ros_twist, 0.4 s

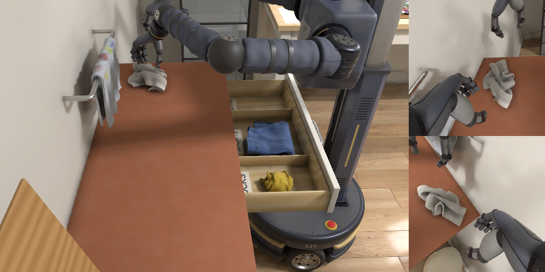R 640 -279 881, 0 0 -100, 87 48 0, 50, tips 15 14 124, 21 79 125, 4 79 125, -13 80 122, -27 82 109. L 631 0 891, 0 0 -100, -81 59 0, 49, tips 15 -15 124, 21 -79 125, 4 -79 125, -12 -80 122, -27 -82 109. Base. Camera 406 1213 1550, 2 -77 -63, -100 -3 0

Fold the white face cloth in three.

right_twist: {linear: {x: 0.007, y: 0.009, z: -0.005}, angular: {x: 0.00, y: 0.00, z: 0.08}}
right_gripper: {position: 0.044}
right_thumb: {thumb_x: 0.000, thumb_y: 0.012, thumb_z: 0.000}
right_index: {index_x: 0.000, index_y: -0.008, index_z: 0.000}
right_middle: {middle_x: 0.000, middle_y: -0.006, middle_z: 0.001}
right_ring: {ring_x: 0.000, ring_y: -0.007, ring_z: 0.000}
right_little: {little_x: 0.000, little_y: -0.009, little_z: 0.000}
left_twist: {linear: {x: 0.013, y: -0.009, z: -0.009}, angular: {x: -0.01, y: -0.01, z: -0.03}}
left_gripper: {position: 0.045}
left_thumb: {thumb_x: 0.000, thumb_y: -0.011, thumb_z: 0.000}
left_index: {index_x: -0.002, index_y: 0.007, index_z: 0.000}
left_middle: {middle_x: 0.002, middle_y: 0.003, middle_z: 0.000}
left_ring: {ring_x: 0.000, ring_y: 0.008, ring_z: 0.000}
left_little: {little_x: 0.000, little_y: 0.009, little_z: 0.000}
cmd_vel: {linear: {x: 0.000, y: 0.000}, angular: {z: 0.000}}
